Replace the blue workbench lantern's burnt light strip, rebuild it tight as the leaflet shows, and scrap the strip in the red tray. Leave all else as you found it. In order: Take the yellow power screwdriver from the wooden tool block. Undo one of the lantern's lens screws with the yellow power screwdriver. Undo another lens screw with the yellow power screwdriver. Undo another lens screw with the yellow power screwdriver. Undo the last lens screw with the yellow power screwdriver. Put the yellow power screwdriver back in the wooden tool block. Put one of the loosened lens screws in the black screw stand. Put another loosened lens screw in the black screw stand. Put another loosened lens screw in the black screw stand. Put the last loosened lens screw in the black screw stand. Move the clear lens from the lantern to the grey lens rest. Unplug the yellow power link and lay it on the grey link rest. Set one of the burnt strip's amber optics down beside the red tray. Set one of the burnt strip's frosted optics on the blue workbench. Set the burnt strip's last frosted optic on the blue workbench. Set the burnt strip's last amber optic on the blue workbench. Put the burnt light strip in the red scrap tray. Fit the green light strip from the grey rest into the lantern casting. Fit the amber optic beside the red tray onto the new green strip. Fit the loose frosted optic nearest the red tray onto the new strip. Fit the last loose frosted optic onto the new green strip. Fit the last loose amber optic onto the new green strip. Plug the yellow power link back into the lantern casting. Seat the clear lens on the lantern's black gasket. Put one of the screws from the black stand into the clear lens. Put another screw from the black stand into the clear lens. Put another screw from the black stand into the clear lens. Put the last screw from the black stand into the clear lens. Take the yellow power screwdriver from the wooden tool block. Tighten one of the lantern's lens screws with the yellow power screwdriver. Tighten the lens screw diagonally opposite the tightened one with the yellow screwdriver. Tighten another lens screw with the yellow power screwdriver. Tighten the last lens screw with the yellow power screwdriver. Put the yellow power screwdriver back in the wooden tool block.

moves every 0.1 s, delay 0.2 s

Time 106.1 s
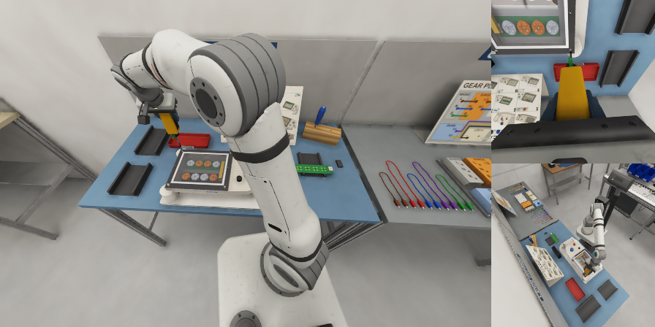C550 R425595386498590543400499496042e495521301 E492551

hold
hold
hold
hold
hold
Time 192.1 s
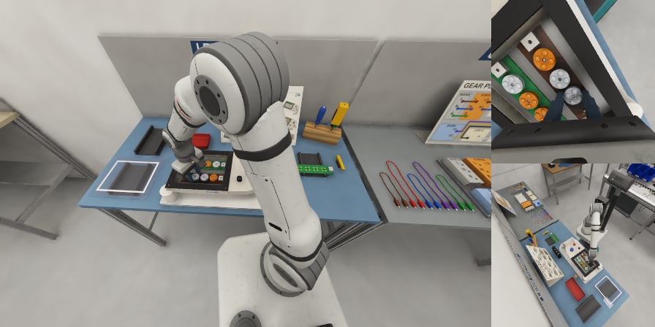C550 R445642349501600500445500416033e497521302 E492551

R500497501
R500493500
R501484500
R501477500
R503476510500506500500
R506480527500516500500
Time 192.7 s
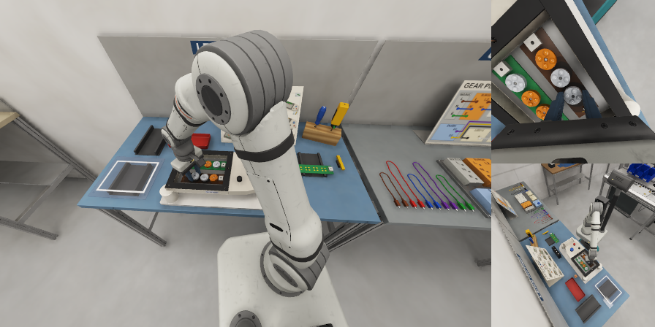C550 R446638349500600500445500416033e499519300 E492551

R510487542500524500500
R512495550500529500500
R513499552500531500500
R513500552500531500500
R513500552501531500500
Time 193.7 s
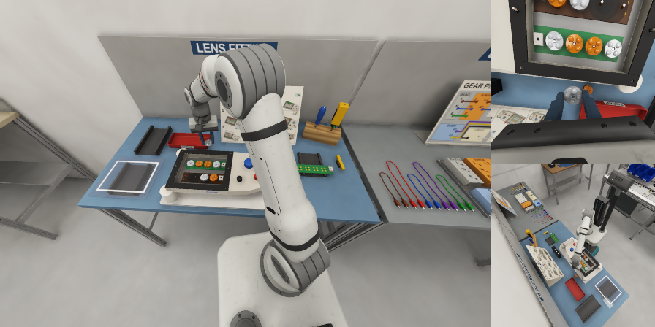C550 R457633394500600500400500494033e499532325 E492551

R500552503501502500500
R499543498
R499530498
R500520499
R500511500
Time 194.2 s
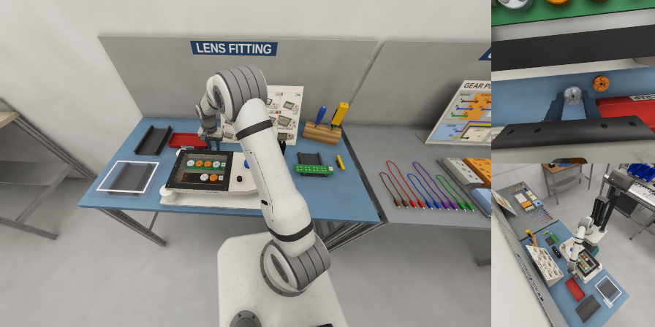C550 R458656400501600500400501506033e494542335 E492551

hold
hold
R500499499
hold
R500500500500500500514
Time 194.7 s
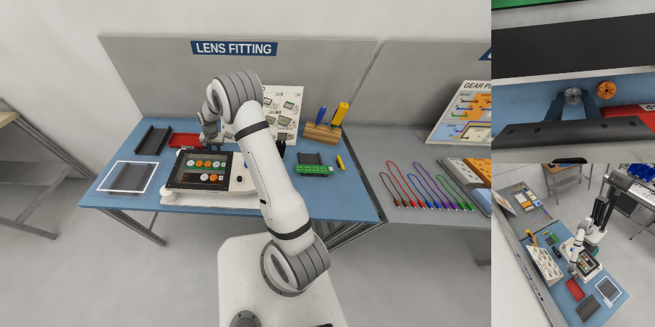C550 R458660400500600500400500506033e494543336 E492551

R500500500500500500511
hold
hold
R500493500
R500483500
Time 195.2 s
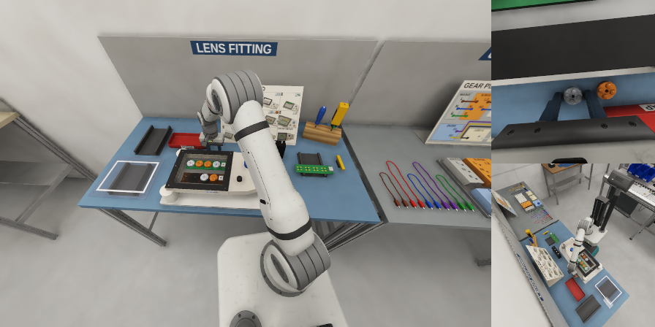C550 R458661400500600500400500506044e494543336 E492551

R500469500
R500455499
R500446495500497500500
R500443487500493500500
R499456475500486500500
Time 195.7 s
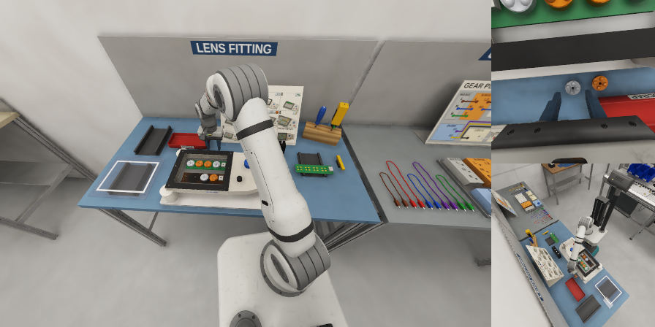C550 R458645399500600500400500505044e498535329 E492551

R498477460500477500500
R497493450500470499500
R497499446500468499500
R497500446499468500500
R497500446499469500500
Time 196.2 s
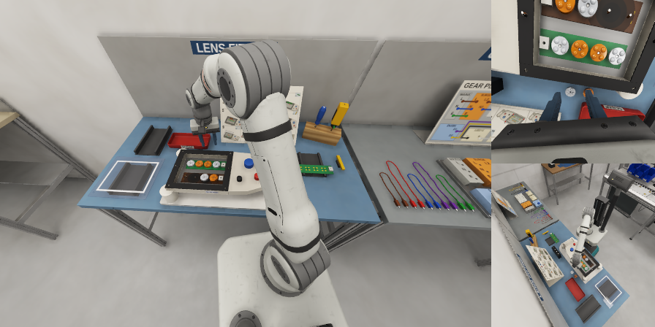C550 R457630381500600501405501468044e502523312 E492551

R497500447499469500500
R497501447500469500500
R498509457500475500500
R499523474499485500500
R499529490499494500500
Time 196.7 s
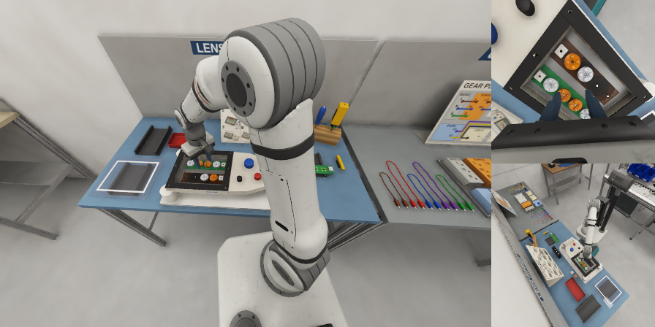C550 R455631353500600501438501422044e506516297 E492551

R500524498
R500514499
R500506500500500500500
hold
hold
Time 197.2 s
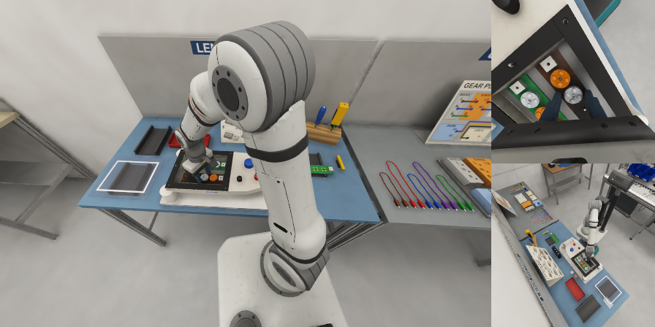C550 R455642349500600500445500416044e502518300 E492551

hold
R500499500500500500493
hold
hold
R500500500500500500493
hold
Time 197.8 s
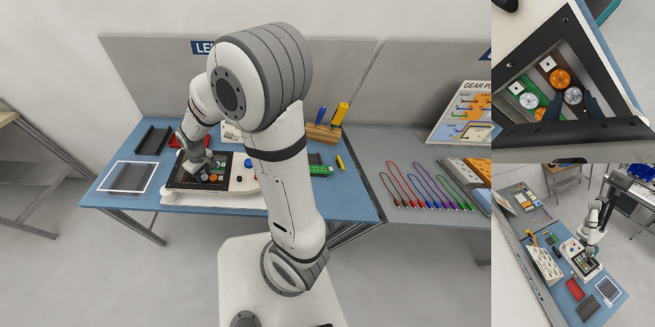C550 R455642349500600500446500416037e502518300 E492551

R501500500500500500493
hold
hold
R500498500
R501493500
R501485500
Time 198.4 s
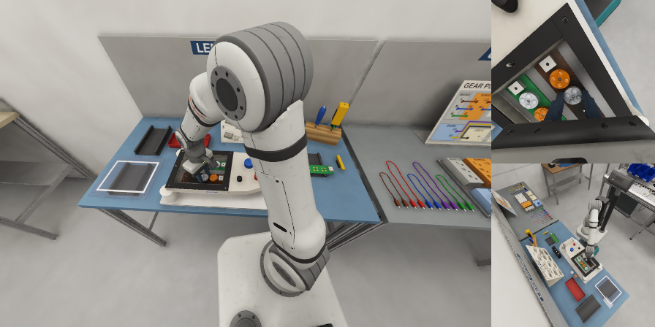C550 R455642348500600500446500416033e502518300 E492551

R501477500
R503476510500506500500
R509480527500516500500
R515487542500525500500
R518495549500529500500
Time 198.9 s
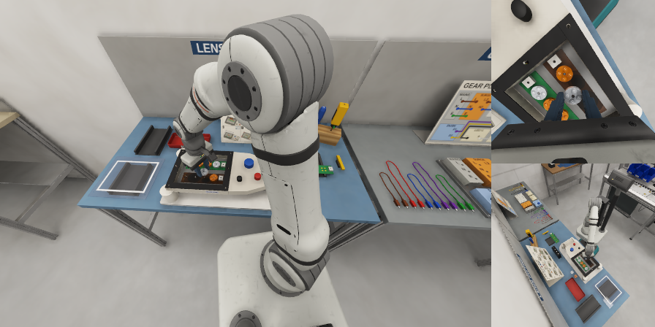C550 R457632354500600500437500422033e507516298 E492551

R518499551500531500500
R518500552500531500500
R519500553500531499500
R519501553501531499500
R517509549501529500500
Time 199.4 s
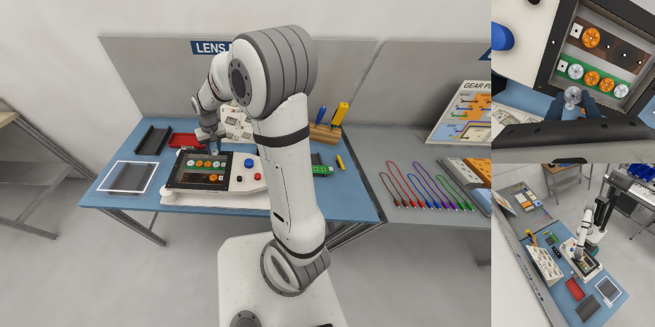C550 R466630380500600499405500467033e506522312 E492551

R515522542501525500500
R510538529500518500500
R504551514500509500500
R501553503
R500543499
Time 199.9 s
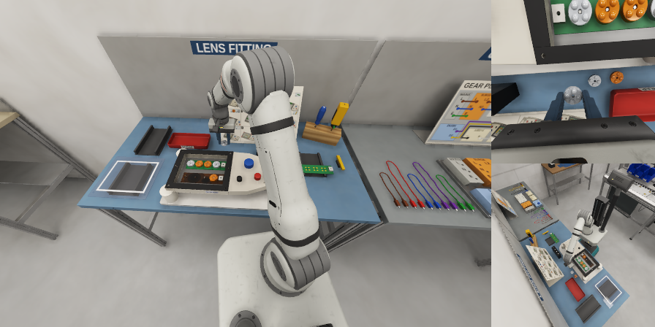C550 R473645399500600499400500506033e504533329 E492551

R500530499
R499520499
R499511499
R500504499
hold
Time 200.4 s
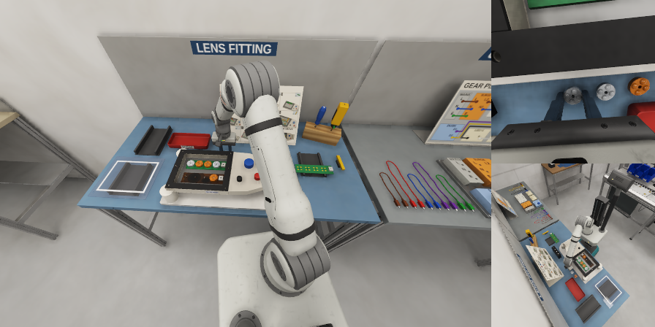C550 R473661399500600500400500506033e501539335 E492551

hold
hold
R500500500500500500514
R500500500500500500511
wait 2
R500500500
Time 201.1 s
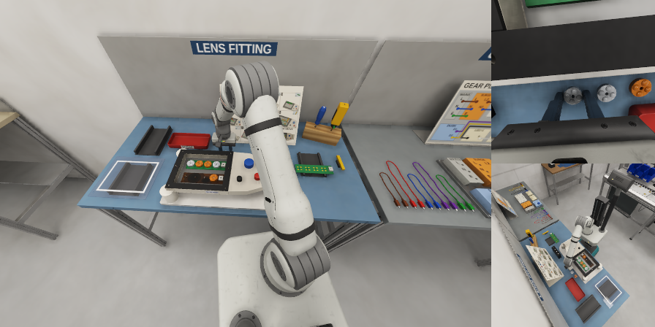C550 R473661399500600500400500506044e501539335 E492551

hold
R500494500
R500484500
R500469500
R500454499
R500445495500497500500
R498443488500493500500
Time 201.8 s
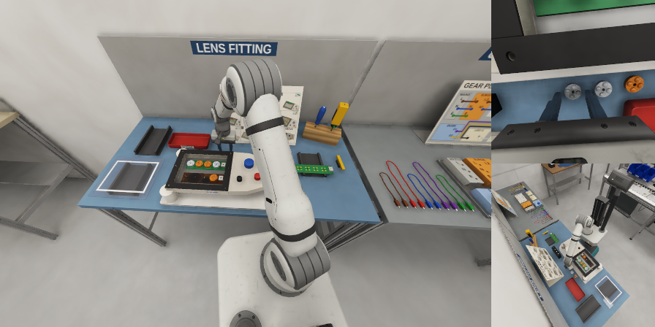C550 R473652399500600500400500506044e504534330 E492551

R496456475500485500500
R494477460500476500500
R492493449500471500500
R491499447500469500500
R492500447500468499500
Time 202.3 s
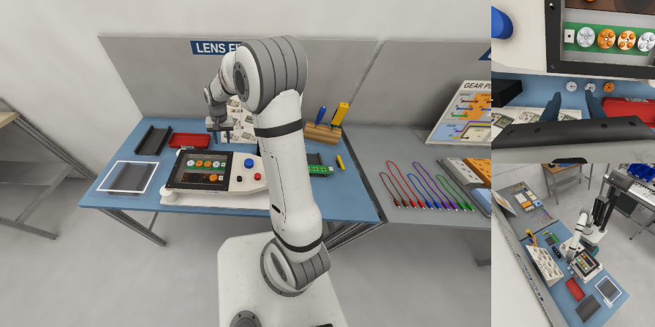C550 R471631386500600500402500479044e508522313 E492551

R492500447499468499500
R491500446499469500500
R491501447499469500500
R494509457500475500500
R496522475499485500500
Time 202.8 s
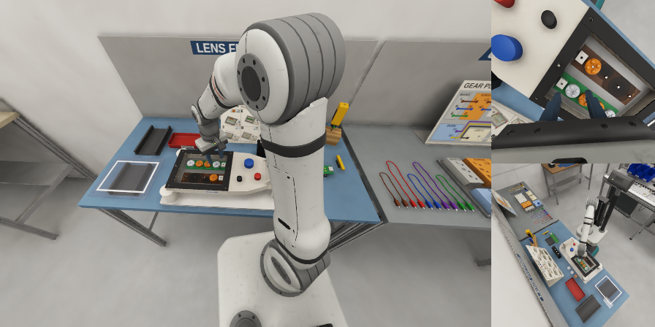C550 R466630358500600500430501429044e511515296 E492551

R498528490499493500500
R499525498
R500515499
hold
hold
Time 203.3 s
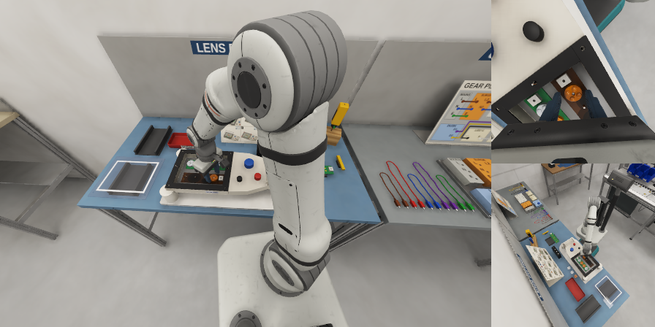C550 R465641348501600500446500416044e508516298 E492551

hold
hold
R500500500500500500493
hold
hold
R500500500500500500493
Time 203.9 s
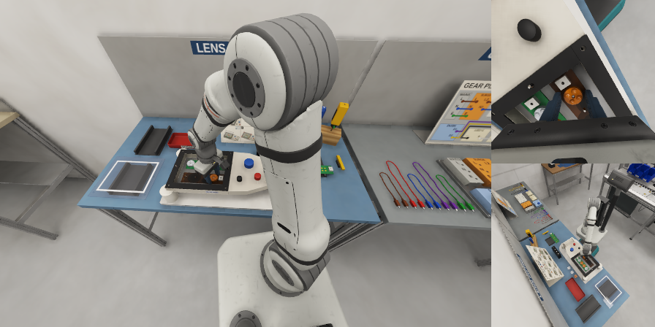C550 R465642348501600500446500416037e507516298 E492551

hold
R500500500500500500493
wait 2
R500499500
R500495500
R500490500
R501481500
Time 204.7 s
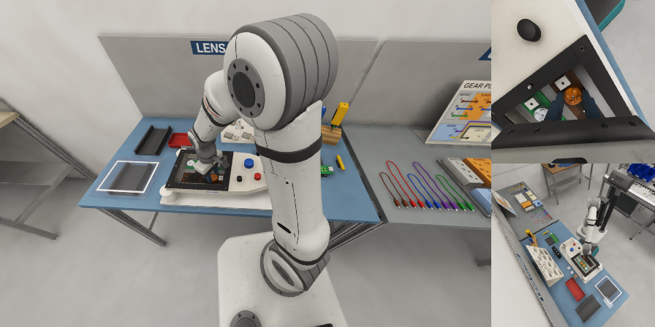C550 R465641348501600500446500416033e508516298 E492551

R502476504500501500500
R508477520500506500500
R515483539500511500500
R521492552500514500500
R523498557500515500500
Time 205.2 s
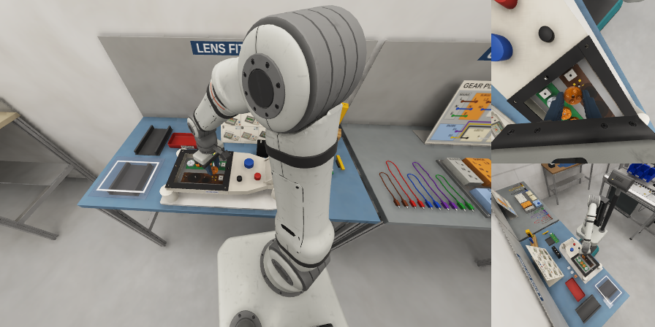C550 R468631356500600500439500421033e512515297 E492551

R523500559501516500500
R523500559501516499500
R523500559501516499500
R523503558500515500500
R521515552500513500500
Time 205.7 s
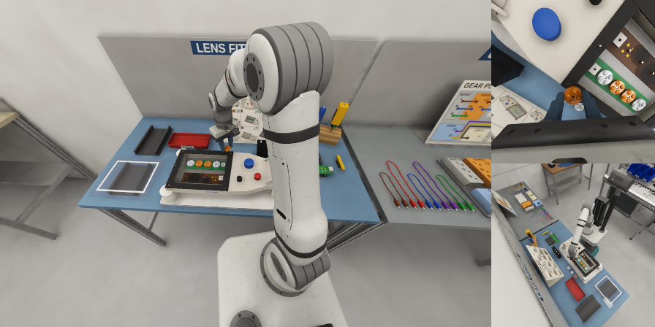C550 R480630387500600500419500441033e512522314 E492551

R517530542501511500500
R509545525501507499500
R503554509
R499550500
R499538499
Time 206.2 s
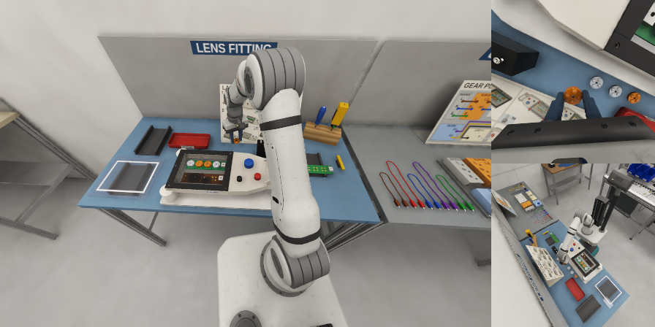C550 R487648405501600499411500455033e510534333 E492551

R500524499
R500516499
R500508500
hold
hold
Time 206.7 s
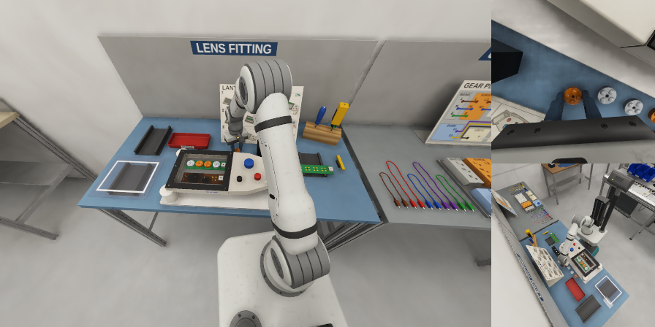C550 R487661404501600500411501455033e508539338 E492551

R500500499
R500500499500500500523
hold
hold
hold
hold
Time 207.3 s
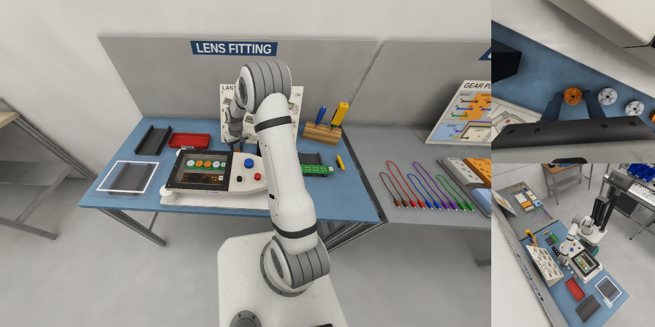C550 R487661404501600500411501455051e508539338 E492551

hold
R500498500
R500489500
R500478500
R500462499
R499451498
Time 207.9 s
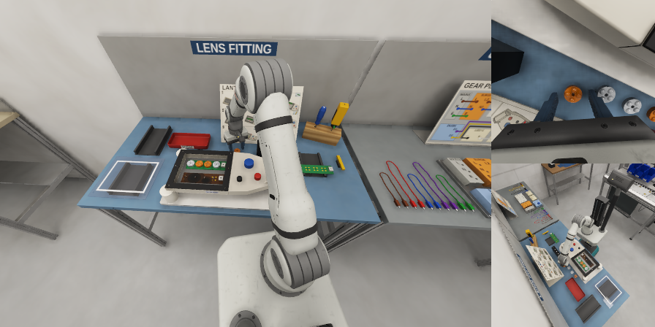C550 R487656404501600500411501455056e509537336 E492551

R496445494500497500500
R492448486500492500500
R483465471500484500500
R474484456500477500500
R468496448500473500500
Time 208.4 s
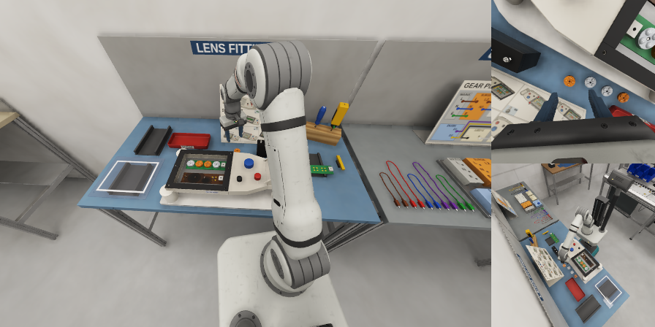C550 R483632398500600500417501444056e511526322 E492551

R468499447499471500500
R469500447499471500500
R468500448499472500500
R467500448500472500500
R468502448500472500500
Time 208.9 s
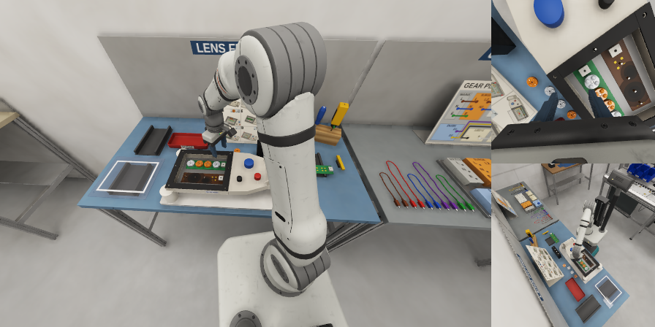C550 R467630370501600500455501411056e508519306 E492551

R471508452499474500500
R476515460499478500500
R486521477499487501500
R495524492
R499521500
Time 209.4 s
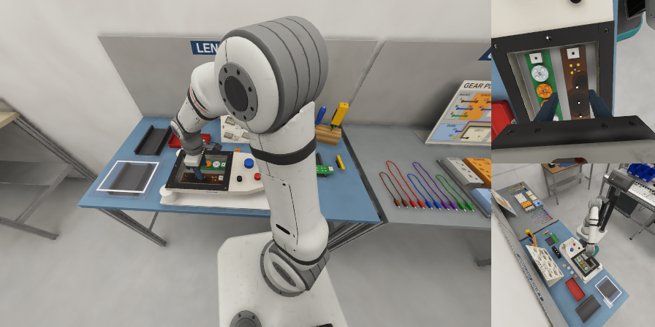C550 R453636349501600500495500400056e504517298 E492551

R500516501
R500509500
hold
hold
R500500500500500500492
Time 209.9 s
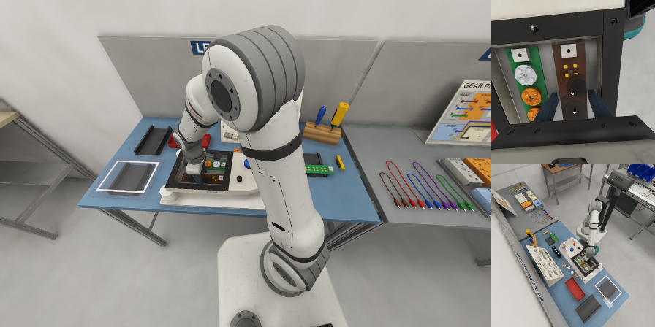C550 R453643349500600500495500400056e501519301 E492551

hold
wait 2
R500500500500500500492
hold
R500499500500500500492
R500496500
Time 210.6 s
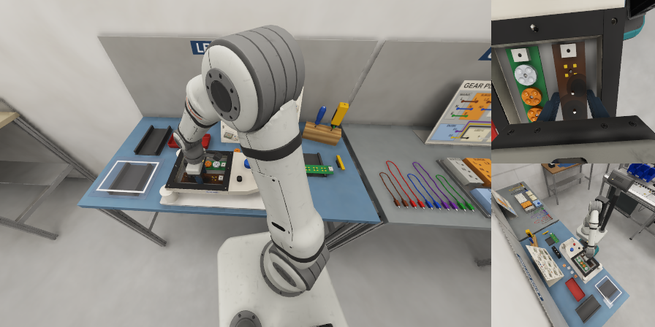C550 R453643349500600500495500400049e501519301 E492551

R500492500
R500490500
R500488500
R500479501
R498471506
